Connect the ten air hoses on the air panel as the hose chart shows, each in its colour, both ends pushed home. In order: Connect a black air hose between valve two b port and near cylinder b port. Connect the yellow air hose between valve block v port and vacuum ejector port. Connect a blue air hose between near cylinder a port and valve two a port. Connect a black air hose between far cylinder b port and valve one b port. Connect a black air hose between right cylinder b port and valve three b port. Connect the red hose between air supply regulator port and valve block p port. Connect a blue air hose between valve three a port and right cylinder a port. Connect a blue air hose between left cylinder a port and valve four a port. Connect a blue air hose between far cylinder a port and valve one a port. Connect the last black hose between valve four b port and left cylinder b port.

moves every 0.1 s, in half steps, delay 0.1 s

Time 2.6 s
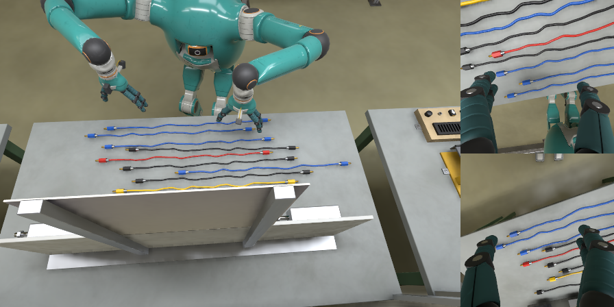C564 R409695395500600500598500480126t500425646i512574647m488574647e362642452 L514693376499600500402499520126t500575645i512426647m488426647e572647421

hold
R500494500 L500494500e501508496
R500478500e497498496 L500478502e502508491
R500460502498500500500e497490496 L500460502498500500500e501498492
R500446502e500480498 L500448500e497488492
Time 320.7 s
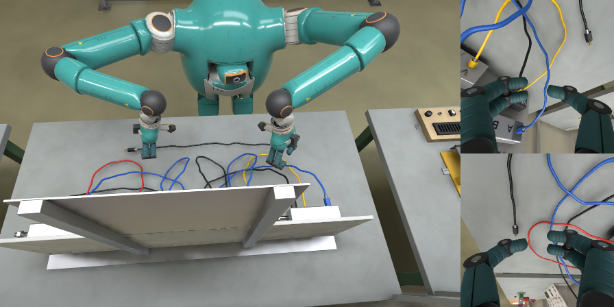C564 R431702354468594490528500404027t500477629i512522630m488522631e381642390 L551685339526595481562499578027t500523629i512479630m488478630e595608389

R467526510500526500500 L549542546500464500500
R479518506500518502500 L549540546500464498500
R487512505500510502500 L549536546500464498500e525504516
R494506503500504500500 L549534546500464498500
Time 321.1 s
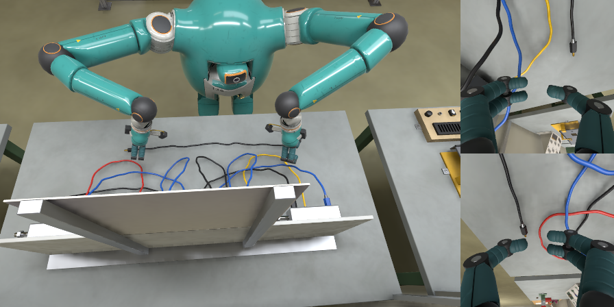C564 R423708356466594497509500400027t500477629i512522630m488522631e378643394 L562695349530594488539499592027t500523629i512479630m488478630e602610392

L545532547500466498500
L538528542500472498500
L530520531500478500500
L520512521500484500500
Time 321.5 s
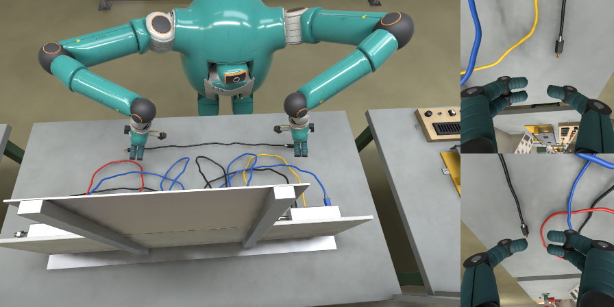C564 R423709357466594498507500400027t500477629i512522630m488522631e378643394 L572702359534594495515500599027t500523629i512479630m488478630e608612395

L512508512500490500500
L505504505
L502502502500498500500
hold
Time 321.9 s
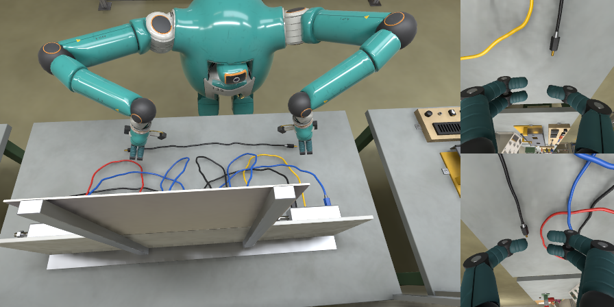C564 R423709357466594497507500400027t500477629i512522630m488522631e378643394 L575704362534594498506500600027t500523629i512479630m488478630e611613397

hold
B499499500
B491495500
B479488500
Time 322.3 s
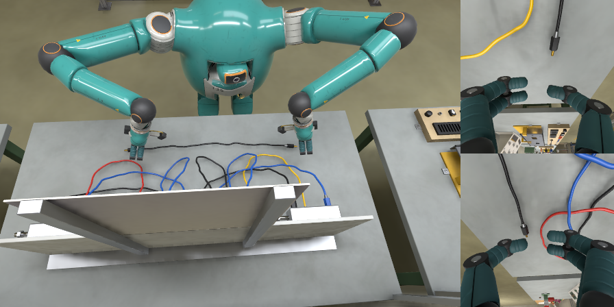C564 R423709357466594498507500400027t500477629i512522630m488522631e378643395 L575704363534594498506500600027t500523629i512479630m488478630e611613397

B469482500
B467480500
B474484500
B488493500
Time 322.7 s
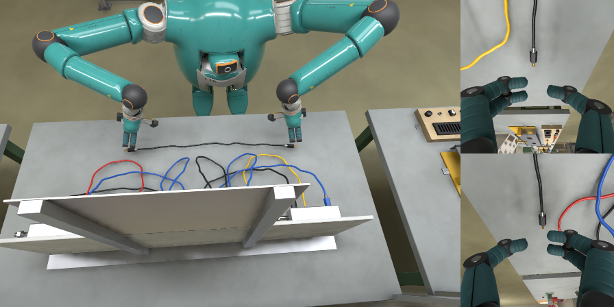C564 R414708370466594497507499400027t500477629i512522630m488522631e370643405 L566703376534594498506500600027t500523629i512479630m488478630e603613408

hold
hold
hold
hold
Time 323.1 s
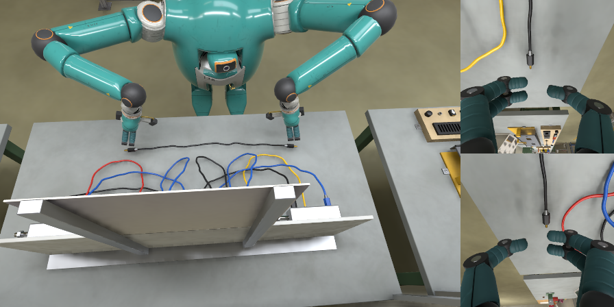C564 R414709370466594498507500400027t500477629i512522630m488522631e368643408 L566704376534594498506500600027t500523629i512479630m488478630e601613411

hold
hold
hold
R501504494 L501508496
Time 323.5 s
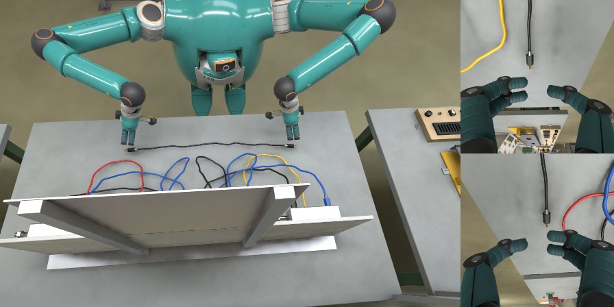C564 R413709371466594497507500400027t500477629i512522630m488522631e368643408 L566704376534594498506500600027t500523629i512479630m488478630e601613411

R500510490 L501518492
R503520481 L503532483
R505524473 L504540479
R504520477 L503534481
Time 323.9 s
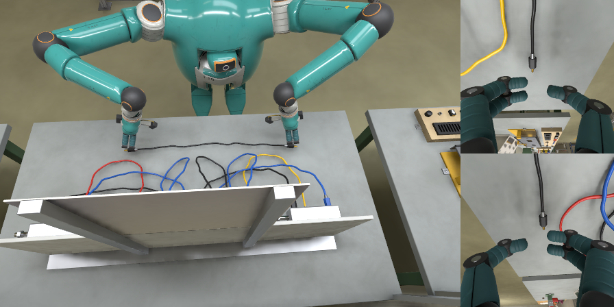C564 R414712368466594498507500400027t500477629i512522630m488522631e369645407 L566709374534594498506500600027t500523629i512479630m488478630e601615409

R501514486 L502522487
L501510494
L500504500
R500500500500498500500
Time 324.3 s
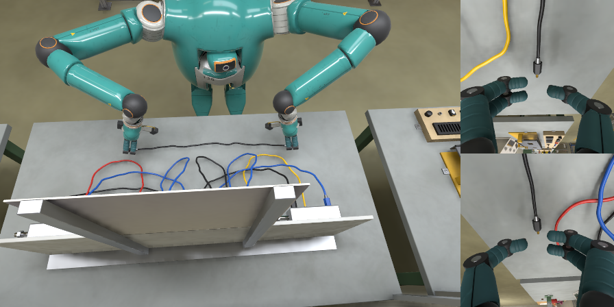C564 R414714365466594498507500400027t500477629i512522630m488522631e370647404 L566713371534594498506500600027t500523629i512479630m488478630e599618406

hold
hold
R500508500 L498508500
R498518500500498500500 L498518500
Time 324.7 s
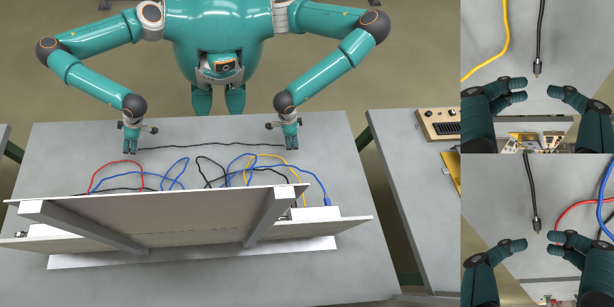C564 R414714365466594497508500400027t500477629i512522630m488522631e370647404 L566713371534594498506500600027t500523629i512479630m488478630e599618406

R496534499500494500500 L496534501
R496546499500492500500 L496546501e486518478
R496550501500494500500 L496552503
R498546500500496500500 L498546500
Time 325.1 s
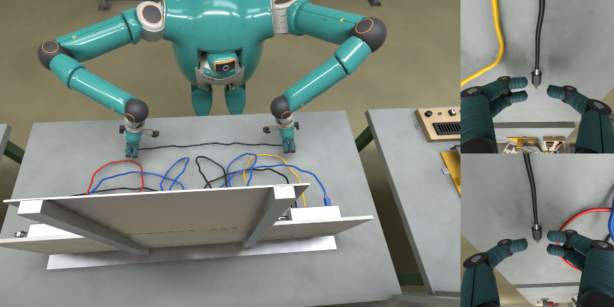C564 R413722365466594496512500401027t500477629i512522630m488522631e370650404 L566721372534594498506500600027t500523629i512479630m488478630e598621402

R500534500 L498534500
R500520500 L500522500
R500510500 L500510500
Ri500500501
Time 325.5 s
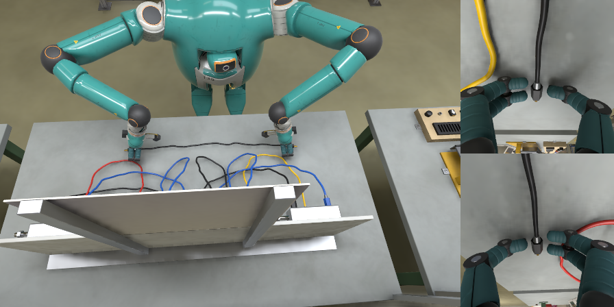C564 R413728365466594496513500401027t500477629i512521630m488522631e370653404 L565728371534594498506500600027t500523629i512480629m488478630e596625399

R500504500 Li500499502
Li500498503
Rt500504500i500497502m500496500 Lt500495500i500502502m500504500
Rt500505500i500496502m500495500 Li500503502m500505500
Rm500495500 Li500503502
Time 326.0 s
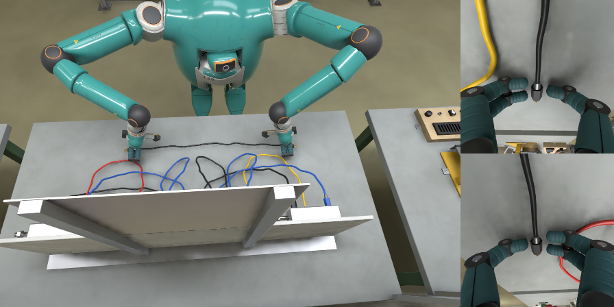C564 R413729364466594495513500401023t500479629i512520629m488520631e370653404 L565728371534594497506501600023t500520629i512480629m488480630e596626399

Rt500503500i500496501m500495500 Lt500497500i500503502m500505500
Rt500503500i500496501m500495500 Li500503502m500505500
Rm500495500 Lt500497500i500503502m500505500
Rt500503500i500497502m500495500 Lt500497500i500503502m500505500
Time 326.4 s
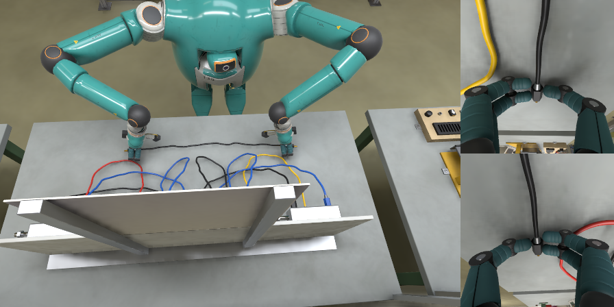C564 R413729364466594495513500401013t500484630i512515629m488514631e370653404 L565728371534594497506501600014t500517629i512485629m488486630e596626399

Rt500498500i500497502m500500499 Lt500501500i500503502m500499500
Ri500497501m500501499 Li500503502m500499500
Ri500496501 Li500503502
Ri500496501 Li500503502
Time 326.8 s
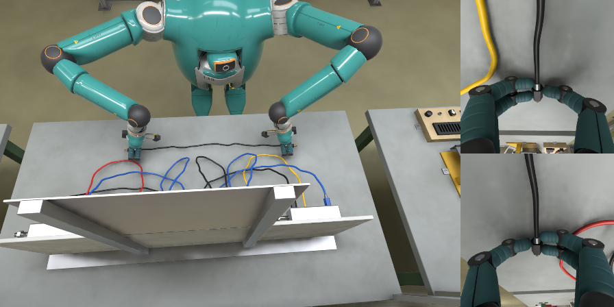C564 R413729364466594495513500401013t500482630i512511629m488514630e370653404 L565728371534594497506501600013t500517629i512488629m488486631e596626399

Li500503502
Rt500506498i500499500m500497499 Lt500498500i500499501m500501500
Rt500513494i500495497m500491496 Lt500491496i500503499m500506497
Rt500518488i500489493m500486492 Lt500485491i500509495m500512493
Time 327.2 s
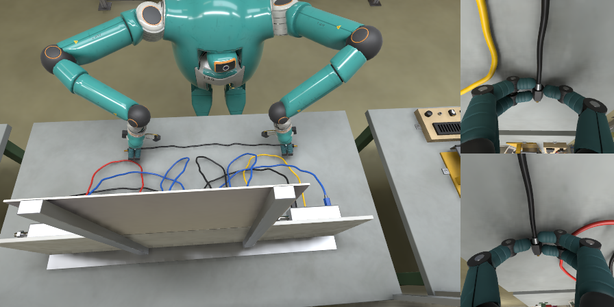C564 R413729364466594495513500401010t500484629i512509629m488513630e370653404 L565728371534594497506501600012t500517629i512490629m488486631e596626399

Rt500519488i500487493m500484491 Lt500481488i500514493m500516491
hold
Ri500486493
Rt500519487m500483490 Lt500482488m500517490
Ri500486492 Li500514493
